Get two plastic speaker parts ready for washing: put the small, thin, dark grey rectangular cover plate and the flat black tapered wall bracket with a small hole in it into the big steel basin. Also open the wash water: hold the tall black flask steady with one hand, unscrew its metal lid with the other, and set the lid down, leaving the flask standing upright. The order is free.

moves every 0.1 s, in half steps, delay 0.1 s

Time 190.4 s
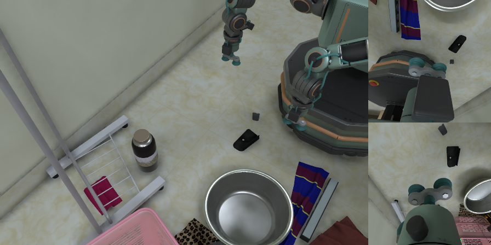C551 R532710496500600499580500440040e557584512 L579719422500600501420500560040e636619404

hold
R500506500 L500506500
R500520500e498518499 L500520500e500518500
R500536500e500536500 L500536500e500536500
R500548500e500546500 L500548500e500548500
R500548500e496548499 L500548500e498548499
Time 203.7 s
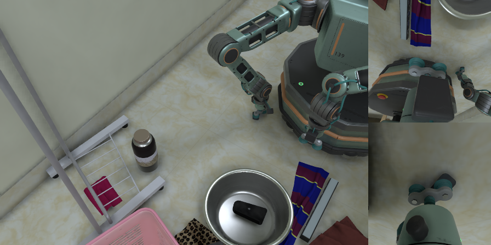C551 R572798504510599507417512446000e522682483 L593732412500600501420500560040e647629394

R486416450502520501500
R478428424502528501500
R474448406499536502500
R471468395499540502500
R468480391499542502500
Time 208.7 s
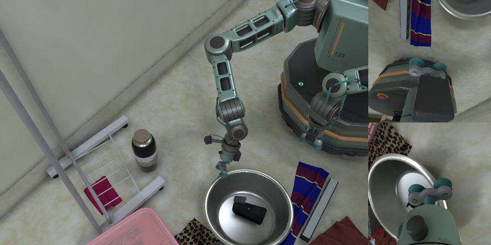C551 R514770412466583456484540590040e518699503 L593732412500600501420500560040e647629394

R424510573452536515500e490538636
R425508569450532514500e496520619
R427510568449530512500
R429510568447526511500
R426510572445524510500
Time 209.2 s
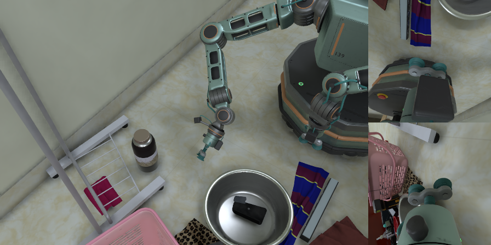C551 R495772430443555439501575566040e517705531 L593732412500600501420500560040e647629394

R424508573441522511500
R424508573439520510500
R426510572439516510500
R429508568442510509500
R439508559450506510500
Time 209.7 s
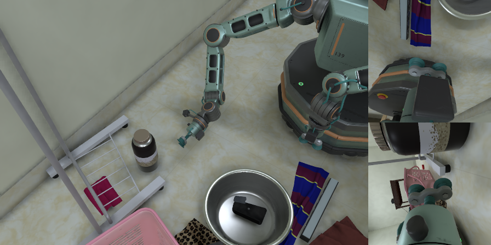C551 R475773448430516431503598520040e522715539 L593732412500600501420500560040e647629394

R455506544461504508500
R474504527475502504500
R489502513489502502500
hold
hold
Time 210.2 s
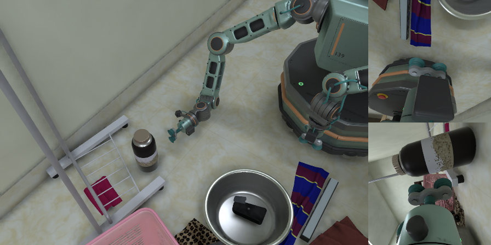C551 R468774455428500431500600500040e525721537 L593732412500600501420500560040e647629394

R501500498
hold
R496500499500498500460
R476498496
R455498490500500500500e505510487
R440498485e512522485
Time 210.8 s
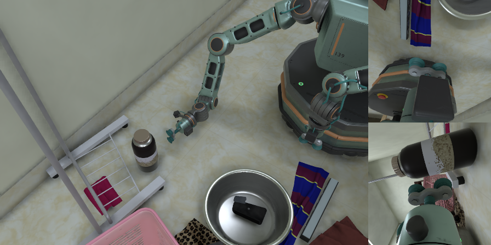C551 R463774453428500430500600500000e526722536 L593732412500600501420500560040e647629394

R436500484e516528480
R443498480e514526473
R457498478e511520468
R472500482e508514471
R484500486e505508479
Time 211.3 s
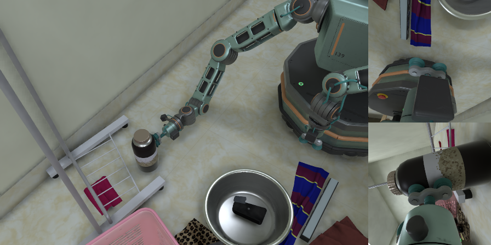C551 R451774448428500430500600500000e529728529 L593732412500600501420500560040e647629394

R492500493e501504490
hold
hold
hold
R501490498 L494498504500522500500
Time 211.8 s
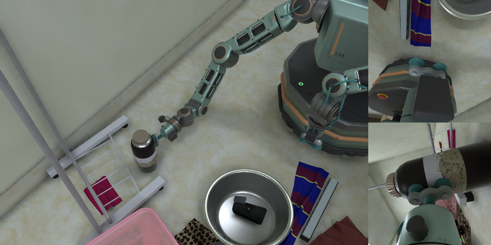C551 R450774448428499431499600500000e529729527 L593732412500600501420500560040e647629394

R504478499501498498500 L487496508500548500500
R516468503499496497500e489480543 L478494514500574500500
R532462511497492501500e493480555 L477492517500590500500
R553472519497488501500 L474490520500598500500
R568482524499484502500 L472490520499600502500e480486540
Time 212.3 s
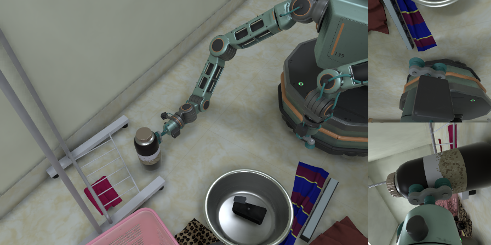C551 R456769450431502428501600501000e527724538 L588731415501600501474499596040e642625403

R580490526497482501500 L472492520499602502500
R588494527497480503500 L474492519500602500500
R593494526497480503500 L474490520500602500500
R594494522497480501500 L472490520500602500500
R593494518497480501500 L472492520500602500500e481492542
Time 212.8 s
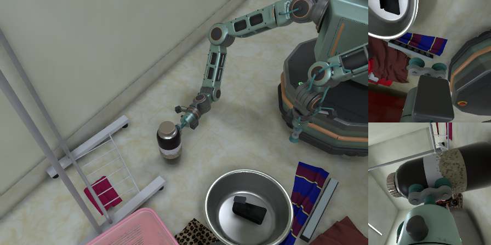C551 R479768456444501417501600501000e527718552 L580729420501600501561499580040e637622415

R594494516497480501500 L472492520499600502500e484504522
R593494512497478501500 L474492519499600502500e487512506
R597494509497478501500 L474490519500602500500e489514502
R596492504497478501500 L474492519498598499500e485518499
R598494498497478501500 L475492517500590500500e487522493
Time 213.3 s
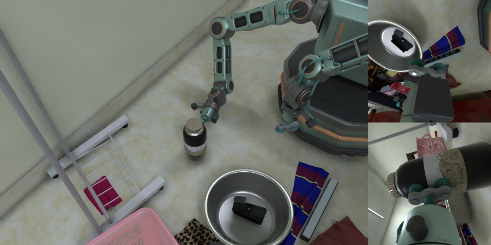C551 R504768459460501409501600501000e528715559 L573727425500600500600500502040e633624418

R596494491497478501500 L480494514500572500500e489518494
R596496487497478501500 L486496510500554500500e492512499
R595494483497478501500 L494496506499530502500e496504501
R595496476498478499500
R595494472498478499500
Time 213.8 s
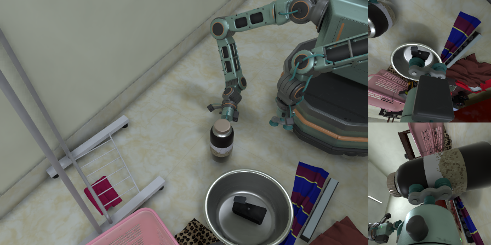C551 R529768456477501403500600501000e529717559 L570726428500600500593500462040e631627417

R594494467498478499500
R590496466497480501500 L500500500
R589496464497480501500
R588496461498480499500
R583494462498480499500
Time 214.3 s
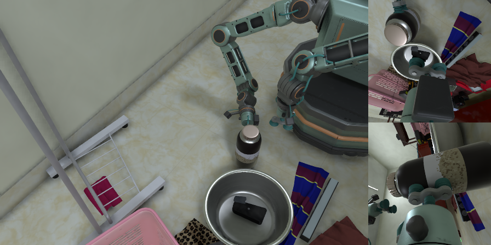C551 R552768447495501400500600501000e530722553 L570726428500600500593500462040e631627417

R574498465498482499500
R560502468498486499500
R543514479498490499500
R526522488498494499500e515526486
R510524495
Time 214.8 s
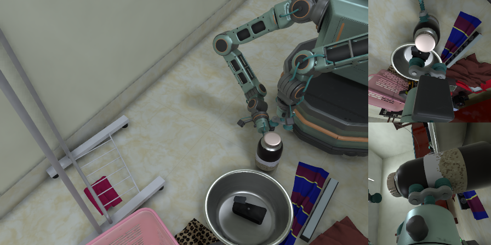C551 R566771440506500400500600500000e533729546 L570726428500600500593500462040e632627417

R505516498500498500500
R500508500
hold
hold
hold
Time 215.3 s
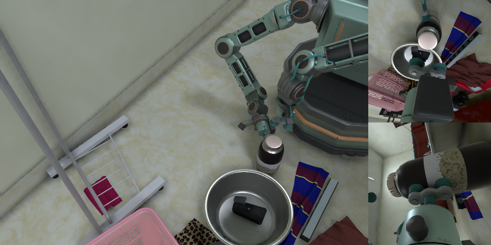C551 R567774440506499400500600499000e534731546 L570726428500600500593500462040e631627417

L502520501500500500460
L502544501
L502566501
L502574501498500499500e474556484
L502574501e476562479
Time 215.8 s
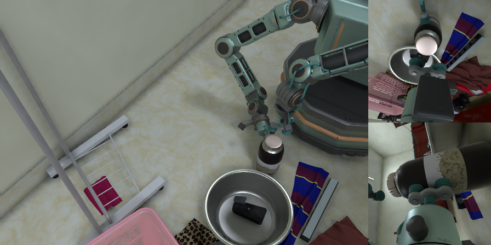C551 R567774440506499400500600499000e534731546 L570738428500600500593500462040e627635415

L502564501e480554484
L502552501500500500500
L502542501
L500530500
L500520500
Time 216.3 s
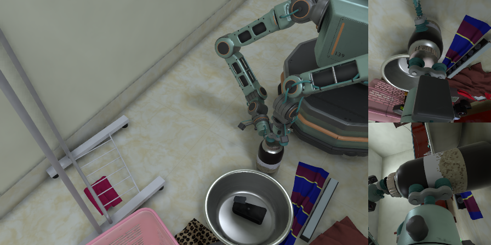C551 R567774440506499400500600499000e534730546 L571751428501600500593499462000e624645413

hold
hold
hold
L498510499
L498516499
